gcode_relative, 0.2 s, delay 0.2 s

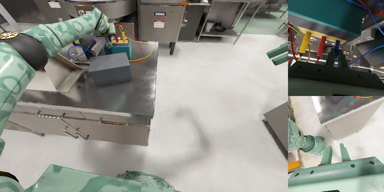R 501 -314 265, 7 59 -80, 99 -12 0, 26. L 820 340 152, 77 23 -59, -30 96 -2, 13. Base. Camera 177 11 427, 61 10 -79, 16 -99 0

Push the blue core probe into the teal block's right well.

T2 G91 G1 X0.0 Y0.0 Z2.9 A0.0 B0.0 C0.0 S0.0
